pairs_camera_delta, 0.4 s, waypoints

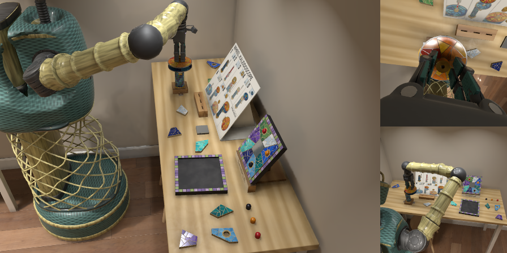R -49 -344 1721, 1 78 63, -3 63 -78, 38. Camera 1808, 0 -78 -62

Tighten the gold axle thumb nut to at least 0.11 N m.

position x=+0 y=+1 z=+0 rotation rx=+0.1 ry=-34.5 rz=-28.2
